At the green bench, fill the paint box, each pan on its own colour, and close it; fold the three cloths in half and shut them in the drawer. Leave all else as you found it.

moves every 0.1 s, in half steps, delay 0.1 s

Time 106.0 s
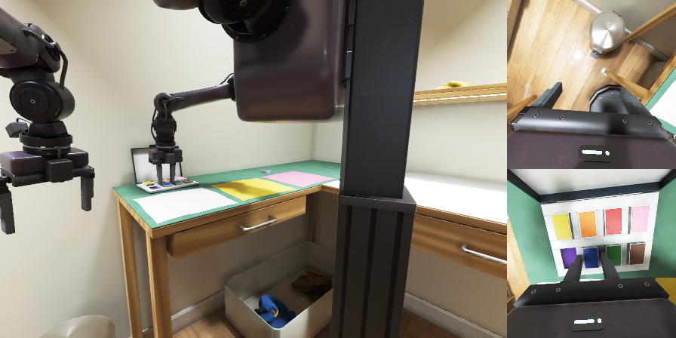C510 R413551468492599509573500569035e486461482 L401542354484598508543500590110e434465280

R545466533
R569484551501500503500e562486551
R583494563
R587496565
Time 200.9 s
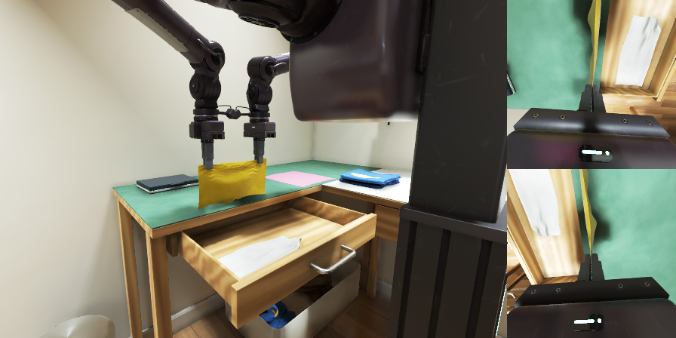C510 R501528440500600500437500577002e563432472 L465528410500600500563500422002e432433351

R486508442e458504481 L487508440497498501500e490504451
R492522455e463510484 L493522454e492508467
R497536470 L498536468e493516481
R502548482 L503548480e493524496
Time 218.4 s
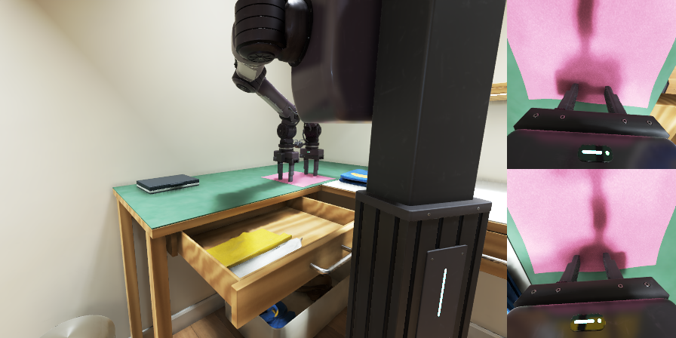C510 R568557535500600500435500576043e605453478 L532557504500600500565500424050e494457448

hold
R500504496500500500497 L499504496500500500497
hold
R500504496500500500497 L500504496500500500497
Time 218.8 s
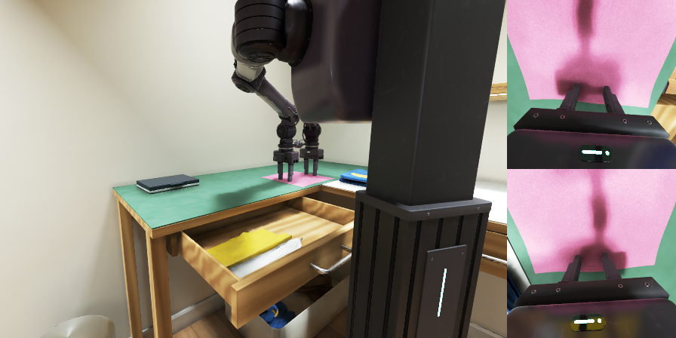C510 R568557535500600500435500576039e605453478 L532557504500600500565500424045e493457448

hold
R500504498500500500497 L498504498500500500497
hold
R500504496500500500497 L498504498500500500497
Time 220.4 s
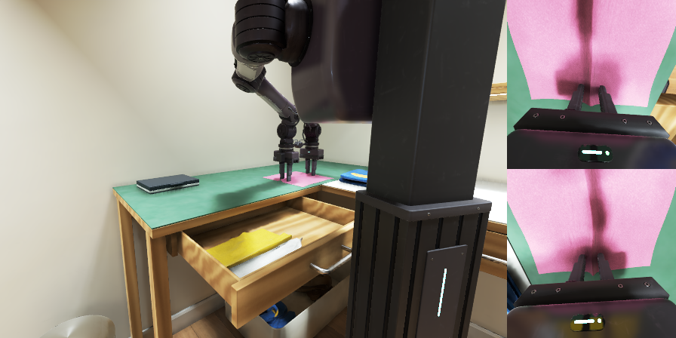C510 R568557535500600500435500576023e605453478 L532557504500600500565500424028e493457448

hold
R500504496500500500497 L498504498500500500497
hold
R498504498500500500497 L499504496500500500497
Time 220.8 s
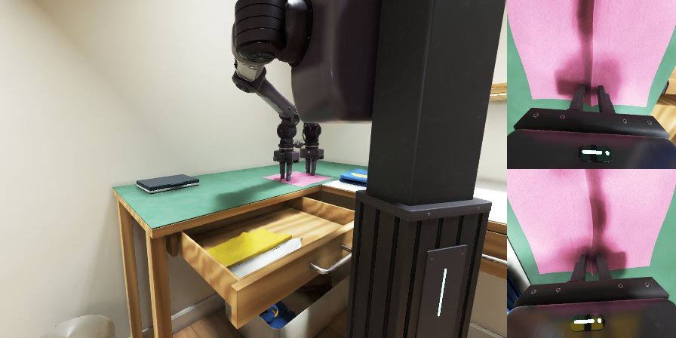C510 R568557535500600500435500576019e605453478 L532557504500600500565500424024e494457448

hold
R500504496500500500497 L496504498500500498497
hold
R500504496500500500497 L499504496500500500497
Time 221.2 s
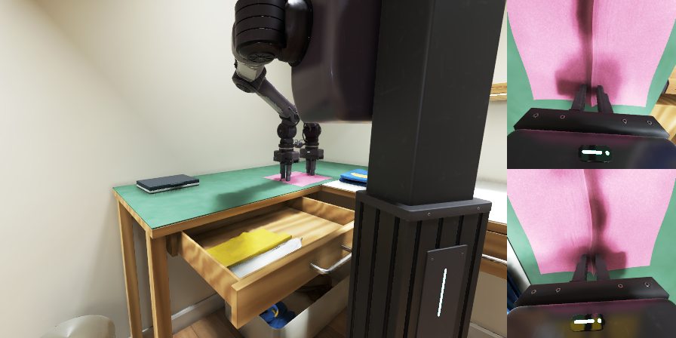C510 R568557535500600500435500576014e605453478 L532557504500600500565500424019e493457448

hold
R500504496500500500497 L499504496500500500497
hold
R498504498500500500497 L499504496500500500497
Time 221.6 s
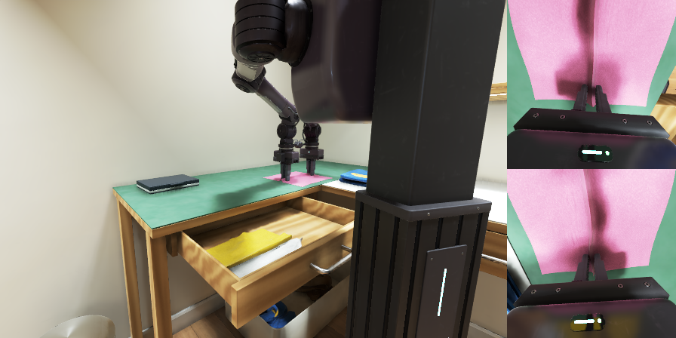C510 R568557535500600500435500576010e605453478 L532557504500600500565500424015e493457448

hold
R500504496500500500497 L498504498500500500497
hold
R500504496 L496504498500498500497
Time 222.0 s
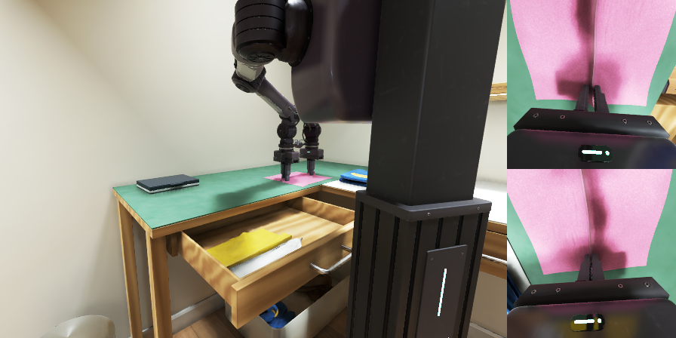C510 R568557535500600500435500576002e605453478 L532557504500600500565500424010e493457448

hold
L499504496500500500497
R500504496500500500507
hold
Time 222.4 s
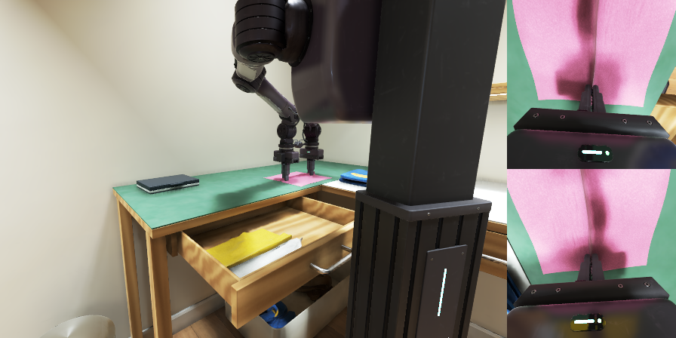C510 R568557535500600500435500576002e605453478 L532557504500600500565500424002e493457448

hold
hold
L499504496500500500507
hold
hold
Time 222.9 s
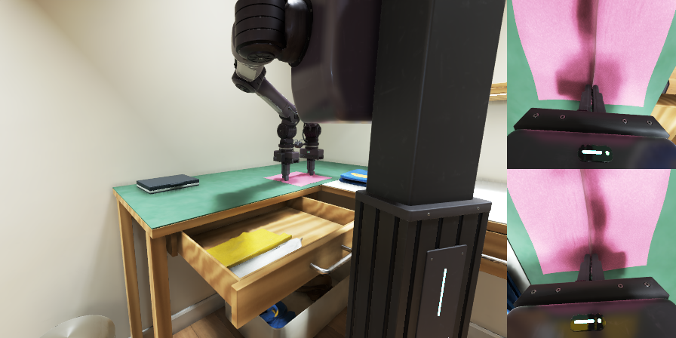C510 R568557535500600500435500576002e605453478 L532557504500600501565501424002e493457448

hold
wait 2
R500500496500500500504 L499502496498500500504
R500496496 L499496496
R500488496 L499490496
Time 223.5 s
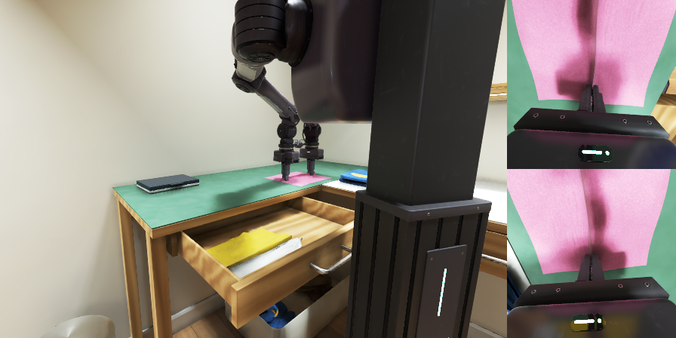C510 R568557535500600500435500576002e605453478 L532557504500600500565500424002e494457448

R500480496 L497482496
R500474496 L497476496
R499472494 L499472496
R499468496 L499468496
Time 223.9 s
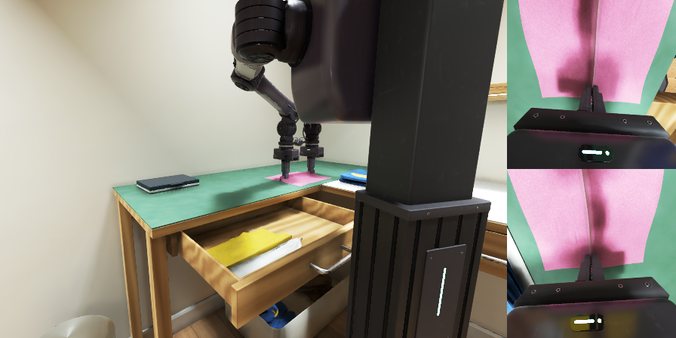C510 R568554535500600500435500576002e607450478 L532554504500600500565500424002e492455448

R500466496 L498464498
R500464498 L499464496e500476502
R500462496 L499464496
R500462496 L499464496
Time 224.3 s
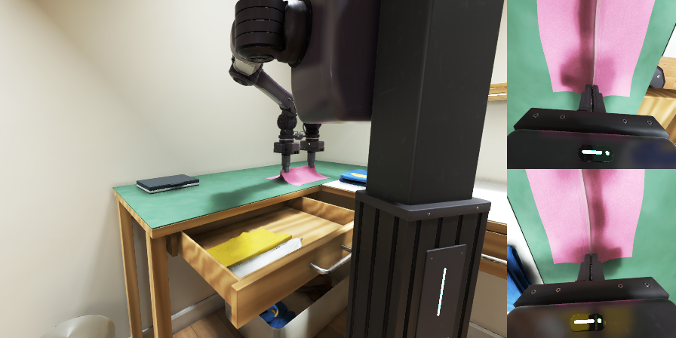C510 R568547535500600500435500576002e609446478 L532547504500600500565500424002e491450448

R500462496 L499464496
R499464496 L499464496
R499464496 L499464496
R500464498 L498464498e502476498
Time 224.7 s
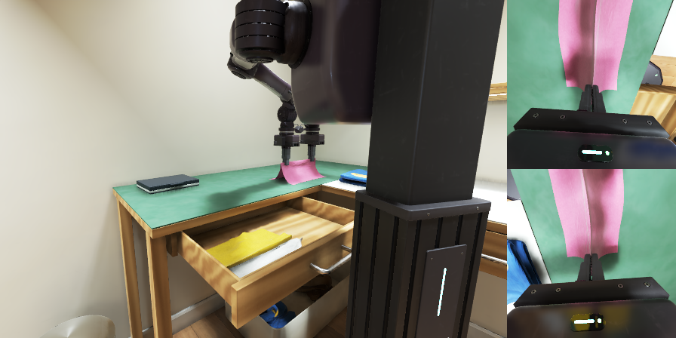C510 R568539535500600500435500576002e610442478 L532539504500600500565500424002e490445448

R500464496 L496464498e504466497
R500468496 L499468496
R500472496 L499472496
R499476496 L499476496
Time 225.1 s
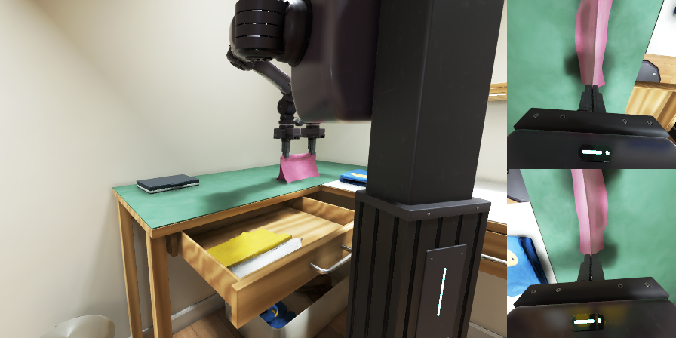C510 R568531535500600500435500576002e611437477 L532531504500600500565500424002e489439447

R499480496 L496482498
R498484498 L498486498
R500488498 L499488496e506490499
R500494496 Le504490499
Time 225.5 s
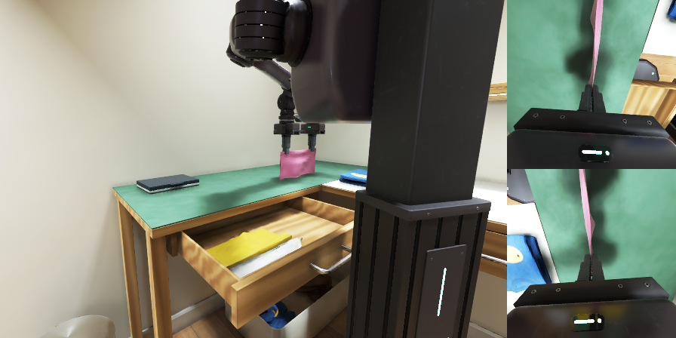C510 R568527535500600500435500576002e611435477 L532527504500600500565500424002e489437447

hold
L498498498
hold
hold
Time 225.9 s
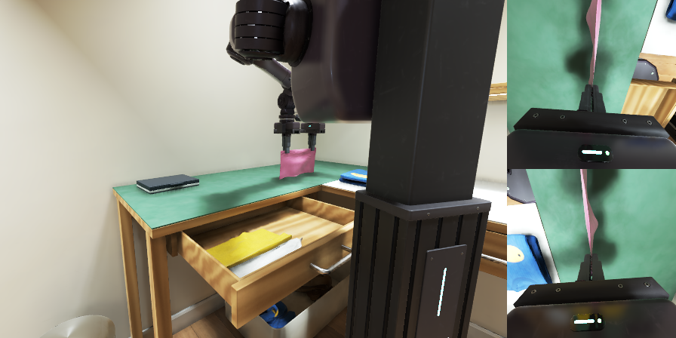C510 R568526535500600500435500576002e611435477 L532526504500600500565500424002e489435446

hold
hold
hold
hold
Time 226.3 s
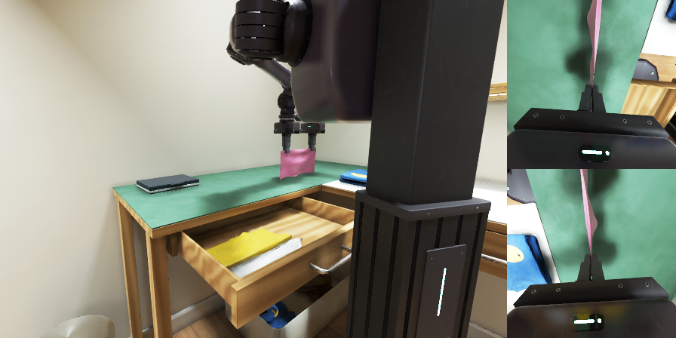C510 R568526535500600500435500576002e611435477 L532526504500600500565500424002e490435446

hold
hold
hold
hold
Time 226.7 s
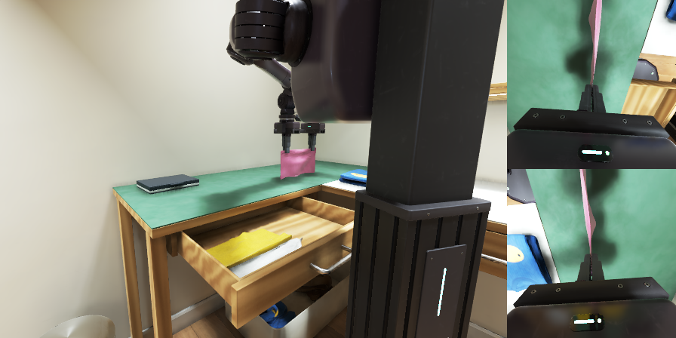C510 R568526535500600500435500576002e611435477 L532526504500600500565500424002e490435446

hold
hold
hold
hold
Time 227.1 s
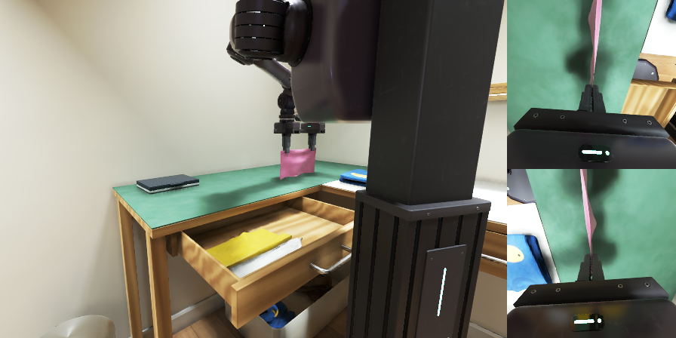C510 R568526535500600500435500576002e611435477 L532526504500600500565500424002e490435446

hold
R497498492 L495498491
R494498483 L492498483
R491498475 L489500476
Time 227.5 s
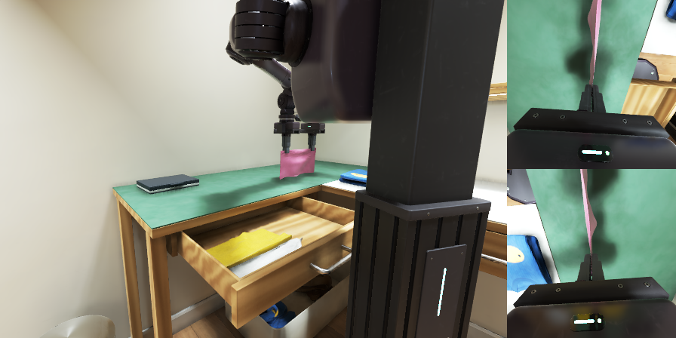C510 R568526534500600500435500576002e612435477 L532526503500600500565500424002e489435446

R488498470 L488500470
R486498464 L484500464
R483500458 L481500457
R480500449 L480500449
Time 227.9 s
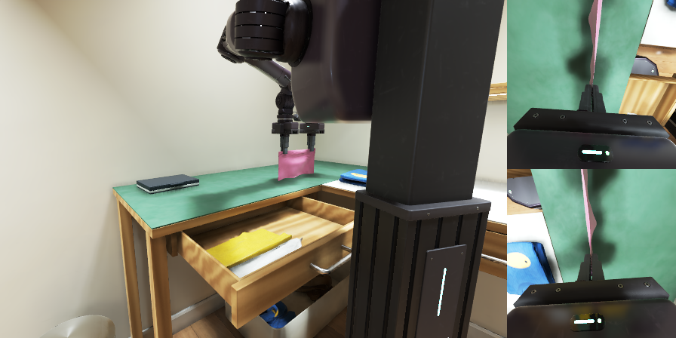C510 R565527527500600500435500576002e615434476 L529527497500600500565500424002e482434445

R479500443 L477500443
R475500439 L473500438e452496480
R474500436 L472500436e449494476
R474500436 L472502436e453496476
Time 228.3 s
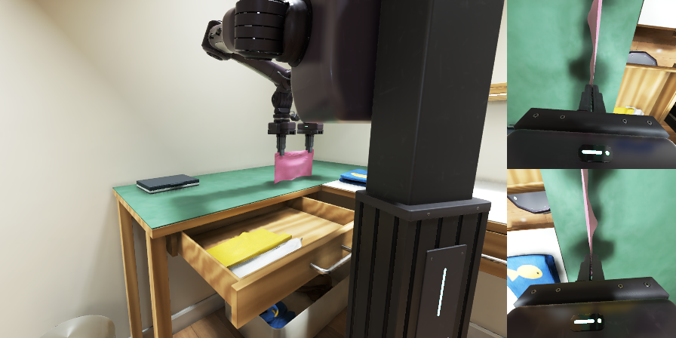C510 R560527515500600500435500576002e618434476 L524527485500600500565500424002e471433441

R474500434 L474502436e457494475
R474502434 L474500436500502500500e463482471
R474502436 L474500436e465478470
R474500436 L474500434e465490472
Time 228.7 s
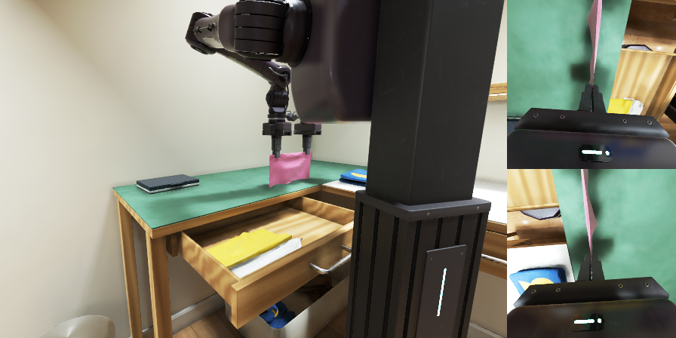C510 R554527501500600500435500576002e619434476 L518527471500600501565500424002e461431434

R474500434e482490500 L472502434e461498471
R474500434e478480497 L472502436498500500500
R474502436e476488499 L474502436
R476502437 L474500436
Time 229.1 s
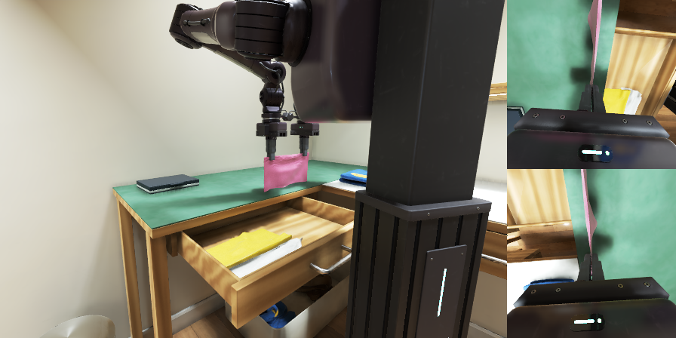C510 R548528487500600501435500576002e616431475 L512528457501600500565500424002e452429427

R476500435500502500500 L474500436
R476500435 L474502436
R476502437 L476502437
R477504439 L477504439
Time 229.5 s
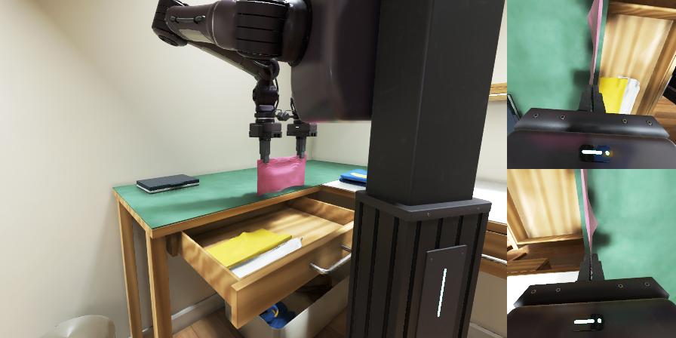C510 R542528473500600501436500577002e611432476 L506528443500600500565500424002e444430418

R479508443 L479508443
R486522454 L486520454
R494536469e479520504 L492536467
R500548482e483524504 L500548482
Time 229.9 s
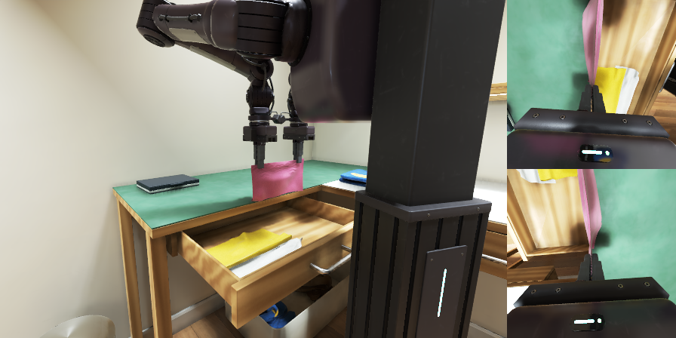C510 R538532462500600501436500577002e604434476 L501532432501600500565500424002e438433411

R505554491e489528505 L505554491
R507552495 L505550495
R507544495 L505544495
R505534495e498532504 L505536495
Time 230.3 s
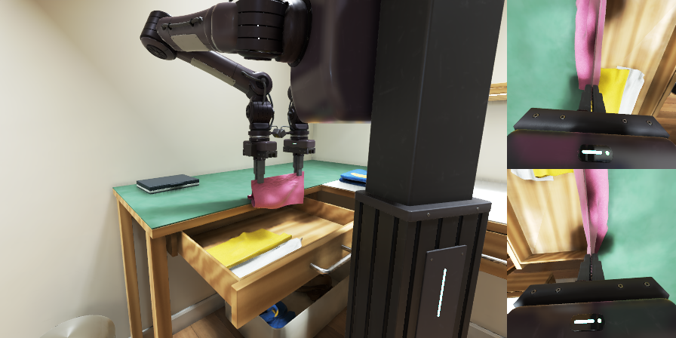C510 R538544460500600500436500577002e601440477 L502543430500600499565499424002e438440414

R504528497e503530504 L505528495
R504522499 L504520497
R504516497 L504516497
R507512493 L505512493
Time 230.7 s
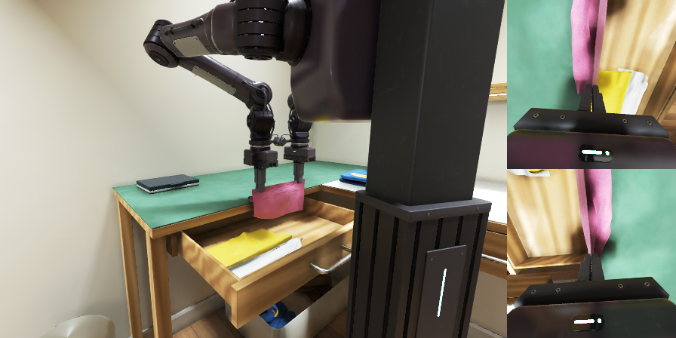C510 R539550460500600500436500577002e601446478 L502550429500600500565500424002e439444416

R509510489 L509510489
R514512484 L514512484
R519514480 L519514480e506528513
R521516480 L519516478
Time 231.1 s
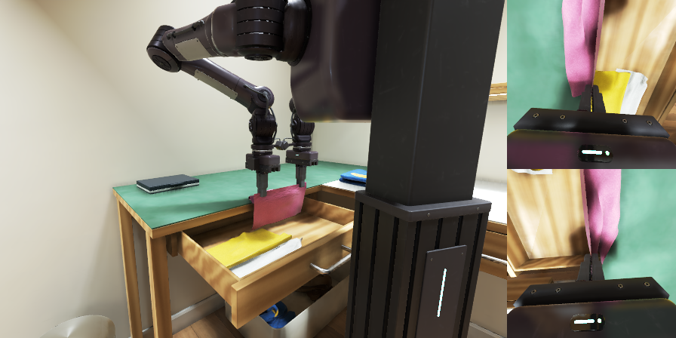C510 R541553457500600501436500577002e601448478 L504553427500600500565500424002e440447418

R519518478 L519516478
R517518480 L517518480
R517520480 L517520480
R516522482 L517520480
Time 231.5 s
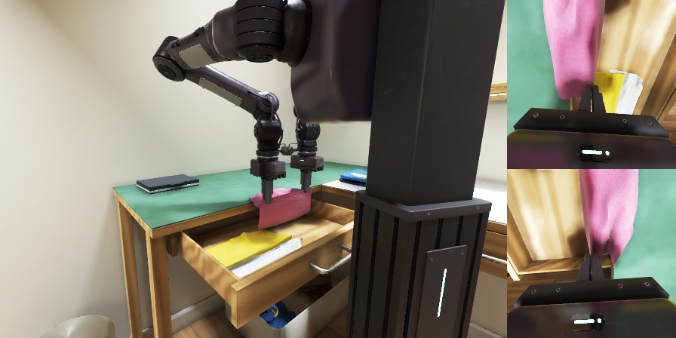C510 R544557453500600501436500577002e603451478 L508557422500600500565500424002e443452421

R516522482 L516520482
R516520482 L516522482
R516522482e502510500 L514522482e507530505
R516522482e500510500 L514522482e504540497
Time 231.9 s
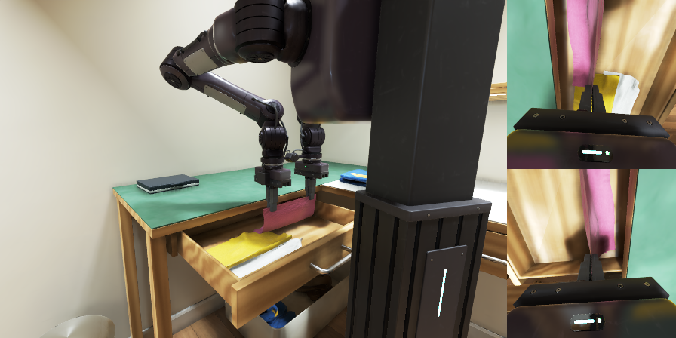C510 R548562449500600500436500577002e603454478 L512562419500600500565499424002e446457425

R514522482 L514522482e504536499
R514522484 L514524482e510530503
R514524486 L514524484
R514524486 L514524486
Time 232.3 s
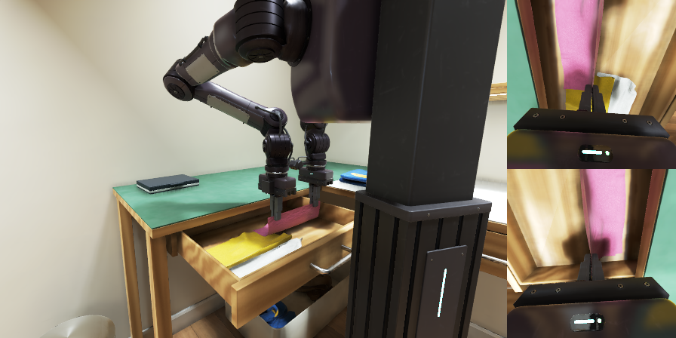C510 R551567445500600501436500576002e603457478 L514567415500600500565500424002e447465425

R514524486 L512524485
R514526486 L512524485
R512526485 L512522485
R509520489 L509516489
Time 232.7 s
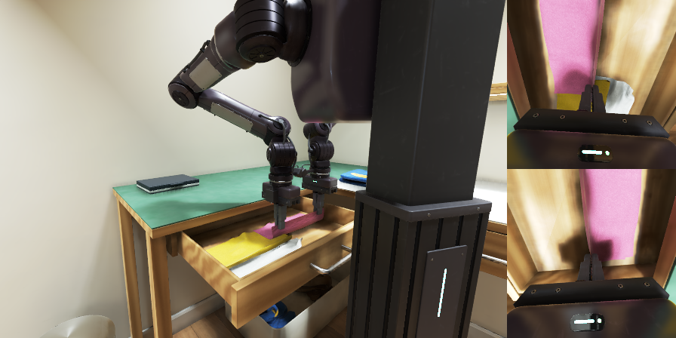C510 R553573442500600500436500577002e603462477 L517573412500600500565499424002e450471426

R507514493 L507510491
R505508495 L503506494
hold
hold
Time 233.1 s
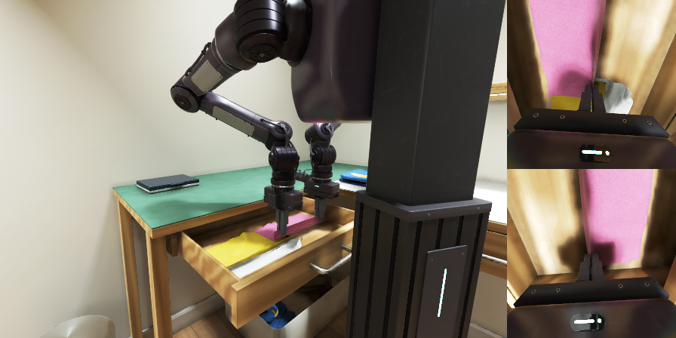C510 R554576441500600500436500577002e603464477 L518575411500600500565500424002e452473426

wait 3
R502498500 L504500499
hold
R502500500
hold
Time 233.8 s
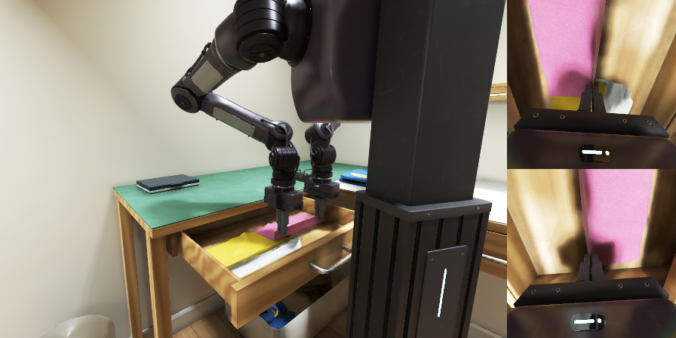C510 R554576441500600500436500577002e604464477 L518575411500600500565500424002e452474426

hold
R502498498500500500534 L500498498502502500534
hold
L500500498500500500500
hold
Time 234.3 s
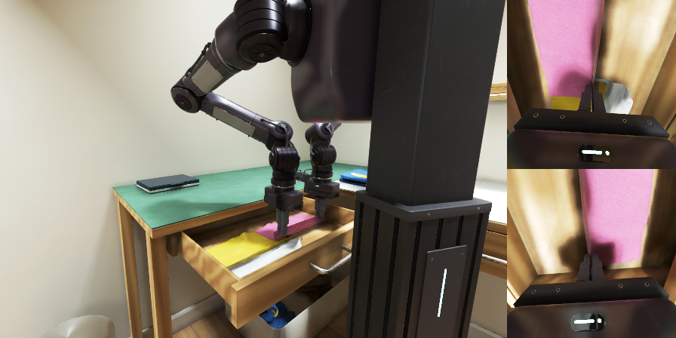C510 R555576441500600500436500577002e604464477 L518575411500600501564500423002e452474426

hold
L502498500
hold
hold
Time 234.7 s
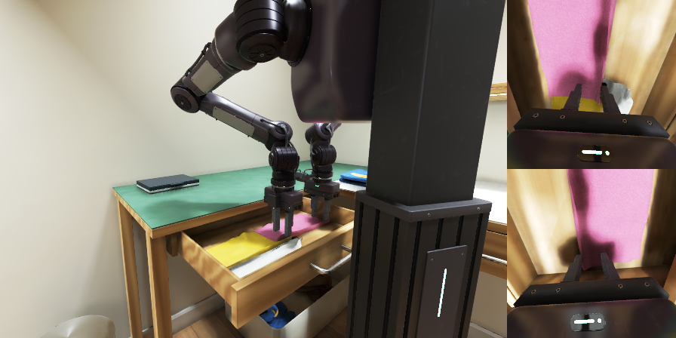C510 R555576441500600500436500577036e604464477 L518575411500600500564500423036e452474426

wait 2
L502500496
R505500495 L505500495
R507500491 L507498491
R507498491 L507498491
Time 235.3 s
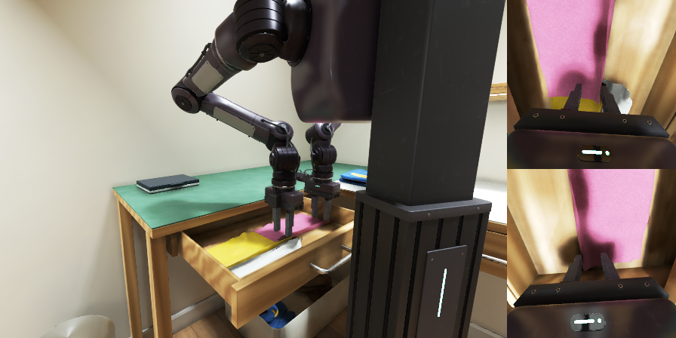C510 R555576441500600500436500576036e604464477 L519575410500600500564500423036e452474426

R507498491 L507500491
R507500491 L507500491
R507500491 L507498491
hold
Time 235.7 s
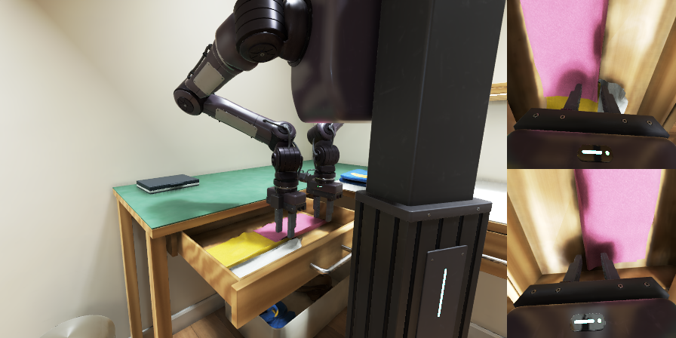C510 R556576439500600500436500576036e604465477 L520575408500600500564500423036e454475427

hold
hold
R502492496 L502492496
R505484495 L505484495
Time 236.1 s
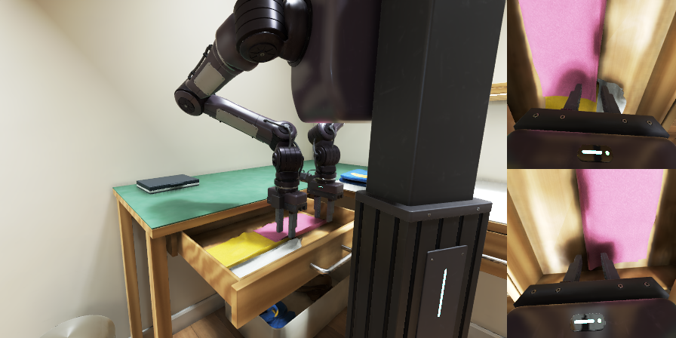C510 R557576438500600500436500577036e605465477 L521575408500600500564500423036e454476427

R505476495 L505476495e507486511
R505468495e503476504 L502468498
R502460496e501470504 L498460504
R502454498 L493454509
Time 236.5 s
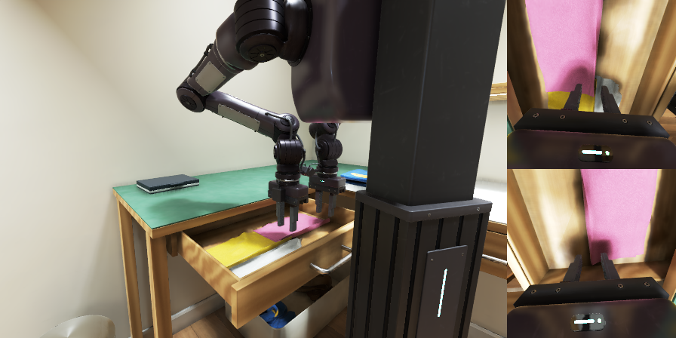C510 R558570437500600500436500576036e605462478 L521569408501600500564500423036e455473429

R500446502 L486448514
R498440504 L481440522
R503442506 L471440527
R513446510 L458442527
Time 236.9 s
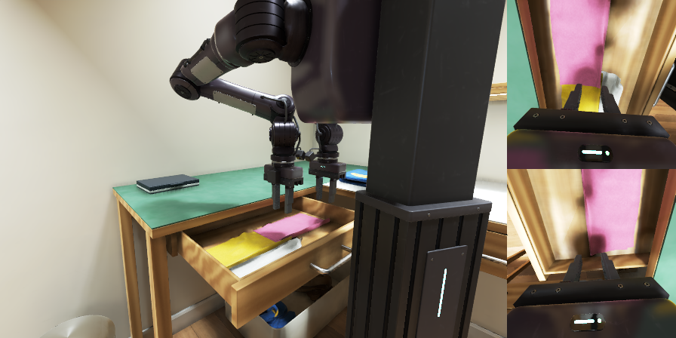C510 R557558438500600500436500576036e607454478 L517557412501600500564500423036e451464428

R523452511 L448446530
R531458512e545462495 L444452531
R535464512e551464494 L440456531
R535466512498504502500e558472489 L438458531500502502500
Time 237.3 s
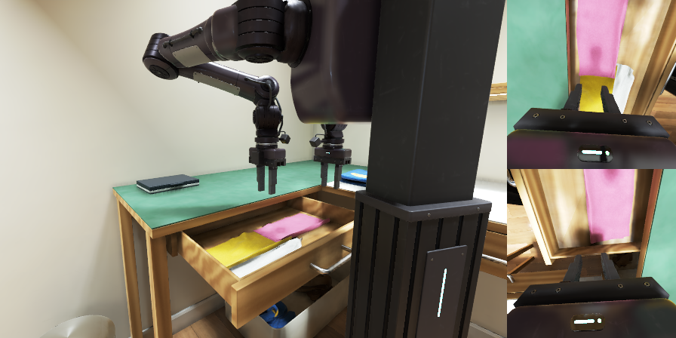C510 R563548441500600500436500577036e615446478 L505545419501600500564500423036e438452415

R541476513498510504500 L434470530500504502500
R549486512497514506500 L430484532500508500500
R551490510497518506500 L426492531500510500500
R551494508495518505500 L426494531500510502500
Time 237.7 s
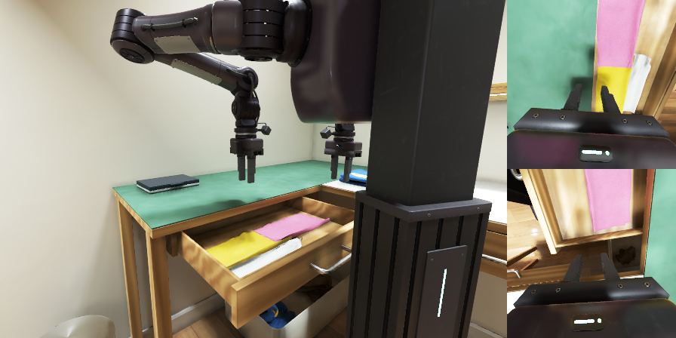C510 R572543444497600499442499582036e632442474 L490540426501600500561500420036e429447396

R547496508495518507500 L430496528500510502500
R543494507497518508500 L434496526502510500500
R540496505497516506500e575522449 L443496523502508500500
R534496504498512504500e564524452 L449496520500508502500
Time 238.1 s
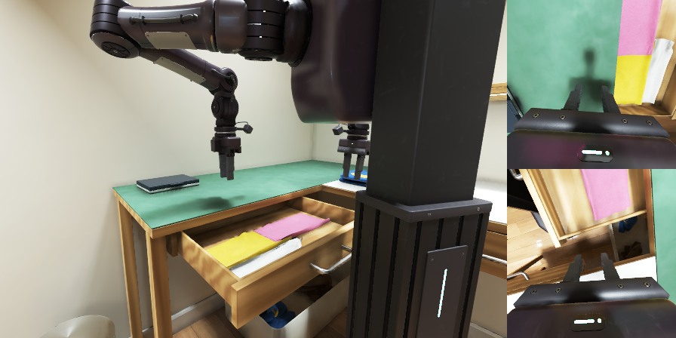C510 R582542446491599496454499589036e652443464 L474539433501600500555500416036e426448382

R528496505498510504500e545512459 L460498517500506502500
R524498505498508502500 L466498514500504500500
R518498502498506502500 L475498509500504500500
R512498499500506502500 L483498506
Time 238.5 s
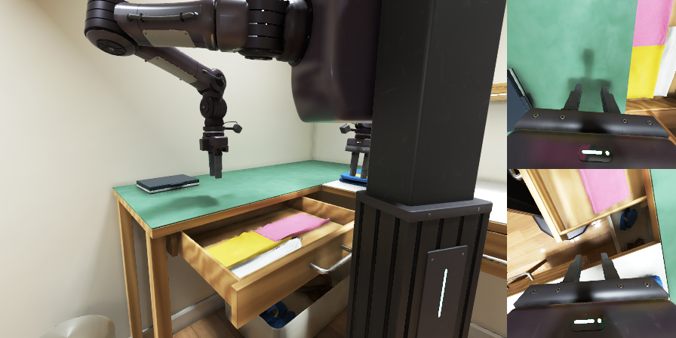C510 R588541447488599495461500592036e664446455 L465539436501600500551499414036e426448379

R508498499 L492498501
hold
hold
hold
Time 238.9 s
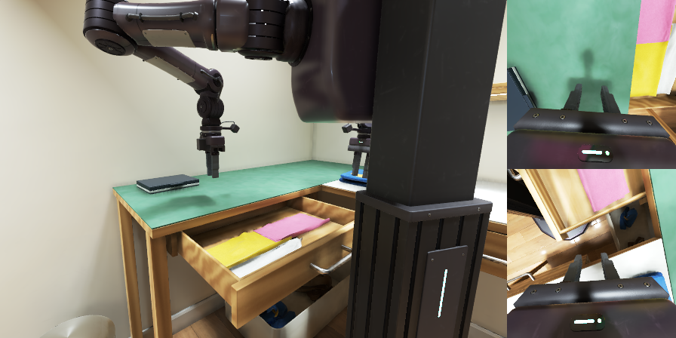C510 R589541447487599495463500593036e667447451 L464539437501600500550499413036e426448378

B498500504
B491501515
B481502530
L501498492502500500500 B472502545
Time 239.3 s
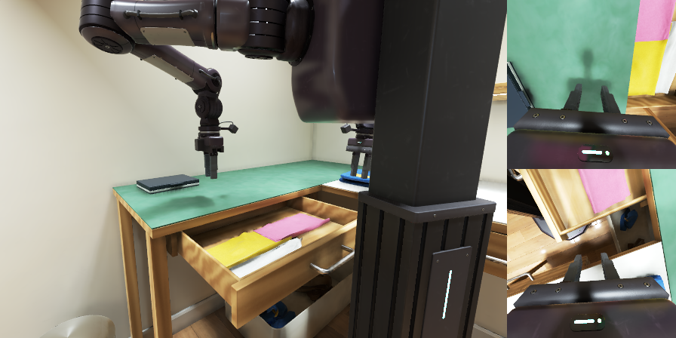C510 R587541447487599494460500592036e666447452 L462539432500600499553499415036e426448374

B465502556
B461503564
L500498500 B459503568
B459502568
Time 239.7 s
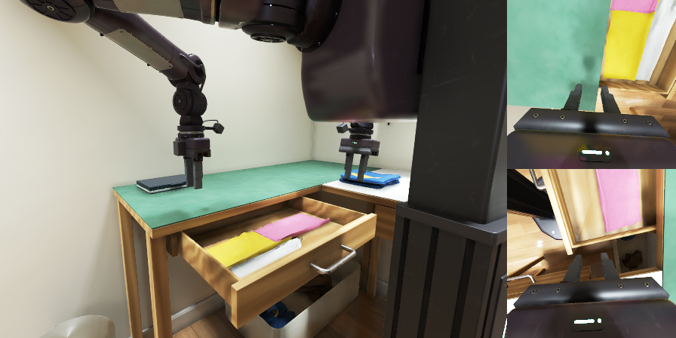C510 R577541434489599493444500583036e655447454 L457539397500600500567500426036e431448337

B462502563
B467502555
B474502543
B482502529
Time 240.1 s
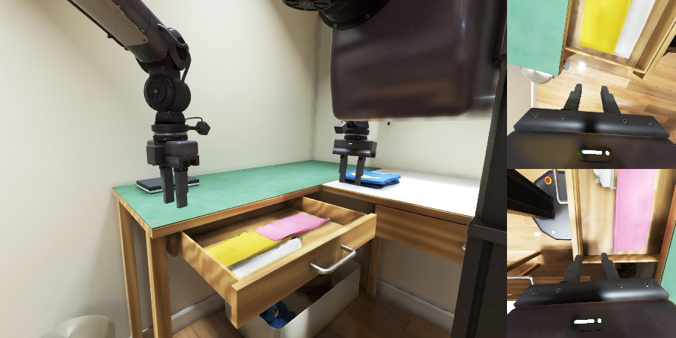C510 R569541420490599491430500571036e640447454 L457539362500600501580500439036e444448297

B492501513
L501500503
hold
hold
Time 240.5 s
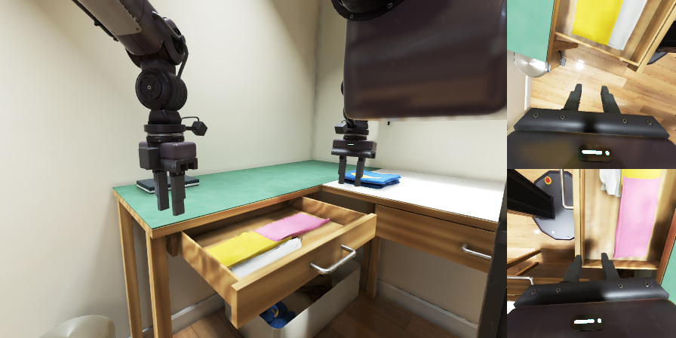C510 R567541418491599490427500569036e636447454 L458539356500600500582500442036e449448286

hold
hold
hold
hold
